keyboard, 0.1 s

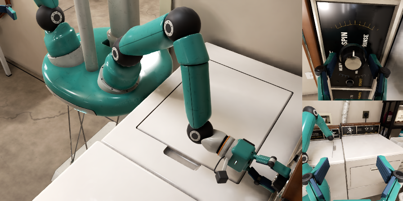R -456 501 863, 68 8 -73, -73 -4 -68, 96. L 320 716 458, 81 15 -57, -12 99 8, 68. Camera 1715, 0 69 72, 100 0 0

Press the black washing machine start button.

L> a1 w1
